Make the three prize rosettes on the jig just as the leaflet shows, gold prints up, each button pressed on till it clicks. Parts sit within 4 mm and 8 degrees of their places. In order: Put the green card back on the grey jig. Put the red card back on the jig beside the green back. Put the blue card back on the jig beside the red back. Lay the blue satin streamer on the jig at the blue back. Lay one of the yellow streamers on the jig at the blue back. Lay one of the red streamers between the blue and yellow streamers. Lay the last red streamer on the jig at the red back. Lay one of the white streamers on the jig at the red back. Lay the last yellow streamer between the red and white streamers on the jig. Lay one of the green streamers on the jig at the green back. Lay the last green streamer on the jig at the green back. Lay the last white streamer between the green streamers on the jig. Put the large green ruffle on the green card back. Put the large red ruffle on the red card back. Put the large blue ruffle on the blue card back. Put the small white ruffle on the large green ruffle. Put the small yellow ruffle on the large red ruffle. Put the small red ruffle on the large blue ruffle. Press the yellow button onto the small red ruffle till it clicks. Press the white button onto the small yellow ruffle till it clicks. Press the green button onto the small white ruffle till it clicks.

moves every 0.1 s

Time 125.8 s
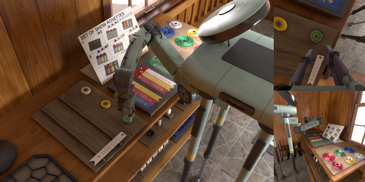C546 R487756455500600500591500459038e517700543

R470501450499516501500e452500458
R470502450499516501500e454507457
R471508452500516501500e458510456
R474517458500514500500e467508460
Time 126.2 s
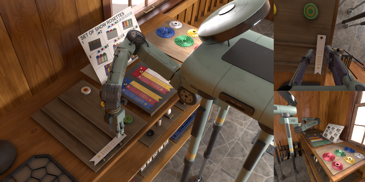C546 R475759435500600501580500440038e498702525

R483525473500509500500
R492526487499504501500
R497518497
hold
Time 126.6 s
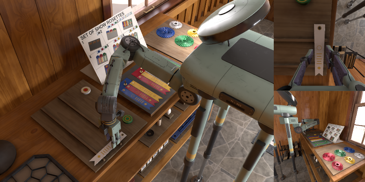C546 R472767430500600500576500435038e492705518

hold
hold
hold
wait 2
R499507499500501500500
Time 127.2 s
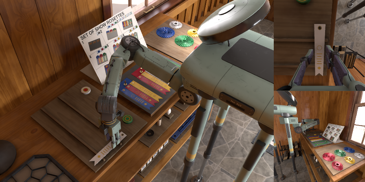C546 R472767430500600500576500435038e492705518

R498514498
R498516498
R499512499
R500507499
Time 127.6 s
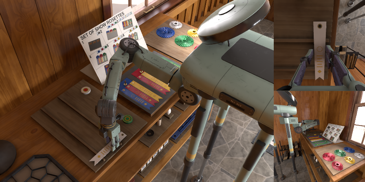C546 R471773429500600500576500435038e491708518

hold
hold
R500500500500500500497
R501500501
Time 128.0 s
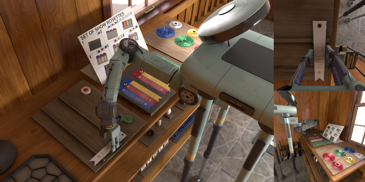C546 R472773429500600500576500435036e490709518

R501500501500500500491
hold
R500500501
R501500501
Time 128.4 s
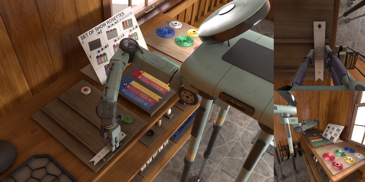C546 R472773430500600500576500435030e491709518

hold
R501500501
hold
hold
hold
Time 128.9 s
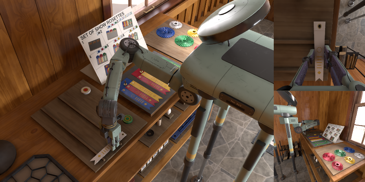C546 R472773430500600500576500435029e491709519

R500486500e503490499
R501471502500499500500e506484501
R506461511500496500500e512482509
R512463522500493500500
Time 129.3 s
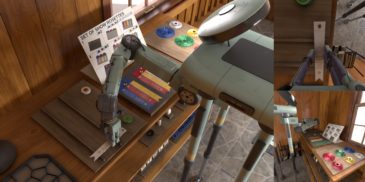C546 R473763431500600500577500436029e493704520

R519474535500489500500
R525488544500485500500
R528498549500483500500e535513545
R528501549500483500500e539515544
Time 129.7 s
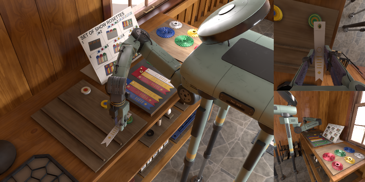C546 R482756448499600499588500452029e505705535

R528501550500484499500e542519542
R528501549500484499500e545523540
R527501549500484500500e554515537
R529501550501483500500e562509534
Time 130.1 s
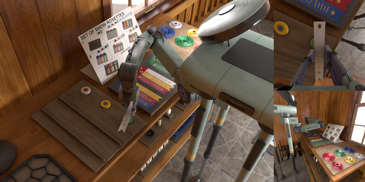C546 R494757468499600498596500473029e525713552

R529500549501483499500e567507530
R528501548500483499500e575499522
R527501548500483499500e581499518
R528500548500484500500e582498507
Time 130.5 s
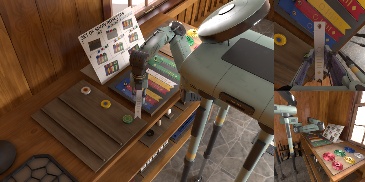C546 R505757488500600498600500497029e555714562

R528500549500484500500e584500500
R528500550500484500500e582502493
R528500548500483499500e576500486
R528501548501483499500e573493478
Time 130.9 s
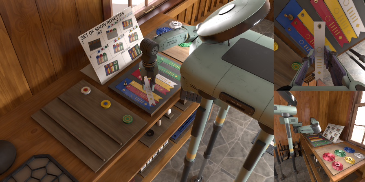C546 R517757508500600497598500520029e589715560

R527500548501484500500e568488471
R527500548500484500500e558493470
R527500548500484499500e549497472
R527500548501484499500e540497473
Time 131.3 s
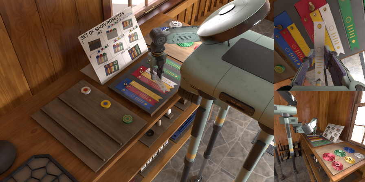C546 R529757528501600496591501542029e615713548

R527500548501483500500e533497474
R527500549500483500500e529492474
R527500548500484500500e522495479
R527502549501484499500e517491481
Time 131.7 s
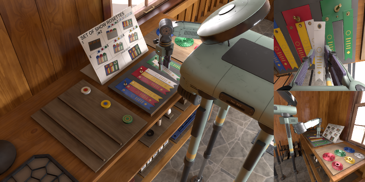C546 R540757548502600496579501562029e627711538

R524511545501484499500e512502489
R521521539501486500500e508514495
R514527526501491500500e507518498
R506526512501496500500
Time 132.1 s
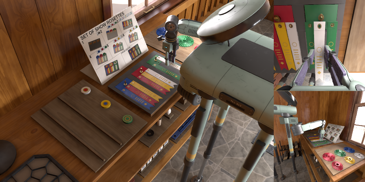C546 R549764563503600497566501575029e632715534

R501517503
R499507500
R499501500
hold
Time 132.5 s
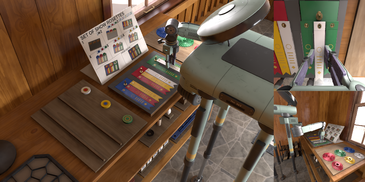C546 R549768564503600497565500576029e632717535

hold
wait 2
R499503500
R499506501
R499507501
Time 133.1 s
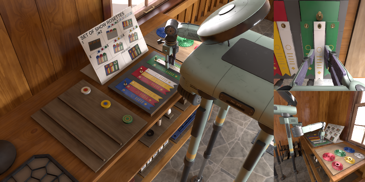C546 R549769564503600498565500576029e632718535

R500506500
hold
R500501500
hold
hold
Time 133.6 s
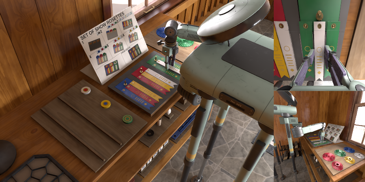C546 R549771564503600498565500576029e632719535

R500500500500500500509
hold
hold
hold
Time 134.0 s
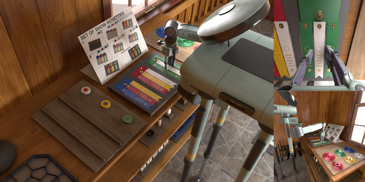C546 R549771564503600498565500576038e632719535

hold
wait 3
R500488500
R500475500
R500469500e496482499
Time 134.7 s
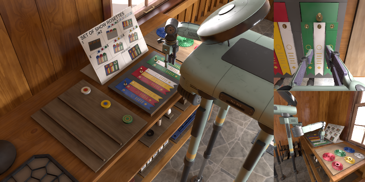C546 R549766564503600498565500576038e632717535

R500471500e497481498
R500482500e498489499
R500493500
R500500500
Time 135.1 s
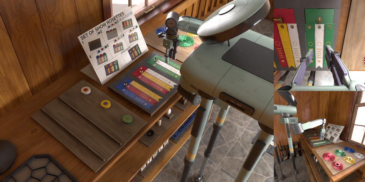C546 R549758564503600498565500576038e631712534

hold
hold
B500497500
B499491500
B499483500
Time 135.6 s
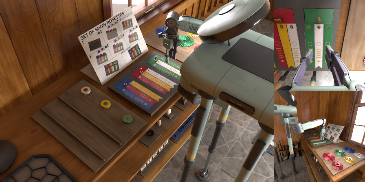C546 R550758565503600498565500576038e632712535

B498477500
B498471500
B498466500
B498462500
